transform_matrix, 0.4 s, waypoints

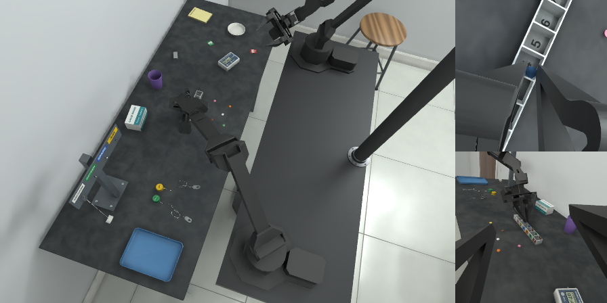R 289 -287 240, 55 83 -8, 76 -47 45, 66. L 490 -7 44, 9 -50 -86, -98 -20 1, 9. Camera 180 661 1073, 9 -45 -89, -95 -31 6
right matrix: -0.336 0.763 0.552 0.289 0.308 -0.465 0.830 -0.287 0.890 0.449 -0.079 0.240; gripper: 0.066
left matrix: 0.179 -0.979 0.095 0.490 -0.845 -0.203 -0.496 -0.007 0.505 0.009 -0.863 0.044; gripper: 0.009

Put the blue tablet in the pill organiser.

right matrix: -0.336 0.763 0.552 0.289 0.307 -0.465 0.830 -0.287 0.891 0.448 -0.078 0.240
left matrix: 0.184 -0.979 0.092 0.493 -0.841 -0.205 -0.500 -0.012 0.508 0.015 -0.861 0.033; gripper: 0.007
